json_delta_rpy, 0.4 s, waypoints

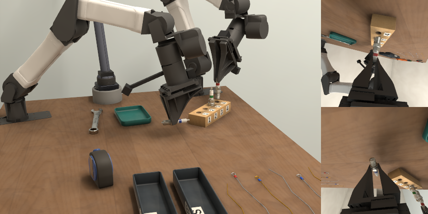R 389 76 848, 15 24 -96, -98 13 -12, 18. L 265 280 906, 42 -70 -57, 87 50 2, 10. Camera 1345 -323 1234, -88 34 -32, 37 93 -3

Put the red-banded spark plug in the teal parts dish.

{"right": {"position": {"x": -1.7, "y": 0.1, "z": 17.4}, "rotation": {"roll": -0.1, "pitch": -0.3, "yaw": 0.0}, "grip": 0.11}, "left": {"position": {"x": -0.7, "y": -0.4, "z": 10.0}, "grip": 0.00}}
